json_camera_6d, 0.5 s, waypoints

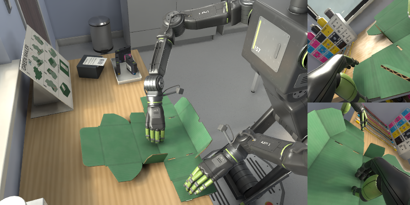R 24 139 1083, 1 74 67, 5 67 -74, 24, tips 15 27 124, 21 66 125, 4 66 125, -12 67 122, -28 68 109. L 164 281 920, -29 81 51, 85 -4 53, 96, tips 15 11 123, 22 -104 125, 4 -107 125, -12 -107 121, -28 -105 102. Base. Camera 1641, -1 -75 -66
{"right": {"position": [0.024, 0.139, 1.083], "rotation": [0.999, -0.042, 0.028, 0.048, 0.669, -0.742], "gripper": 0.024, "thumb": [0.015, 0.027, 0.124], "index": [0.021, 0.066, 0.125], "middle": [0.004, 0.066, 0.125], "ring": [-0.012, 0.067, 0.122], "little": [-0.028, 0.068, 0.109]}, "left": {"position": [0.164, 0.281, 0.920], "rotation": [-0.448, -0.589, 0.673, 0.846, -0.036, 0.532], "gripper": 0.096, "thumb": [0.015, 0.011, 0.123], "index": [0.022, -0.104, 0.125], "middle": [0.004, -0.107, 0.125], "ring": [-0.012, -0.107, 0.121], "little": [-0.028, -0.105, 0.102]}, "base": [0.000, 0.000, 0.000]}

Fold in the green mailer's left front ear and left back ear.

{"right": {"position": [0.024, 0.144, 1.089], "rotation": [0.999, -0.039, 0.026, 0.045, 0.671, -0.740], "gripper": 0.025, "thumb": [0.016, 0.029, 0.124], "index": [0.021, 0.072, 0.127], "middle": [0.005, 0.066, 0.125], "ring": [-0.012, 0.067, 0.122], "little": [-0.028, 0.069, 0.109]}, "left": {"position": [0.164, 0.285, 0.925], "rotation": [-0.447, -0.585, 0.677, 0.872, -0.118, 0.474], "gripper": 0.096, "thumb": [0.015, 0.009, 0.123], "index": [0.022, -0.106, 0.124], "middle": [0.004, -0.107, 0.125], "ring": [-0.013, -0.107, 0.122], "little": [-0.028, -0.105, 0.102]}, "base": [0.000, 0.000, 0.000]}
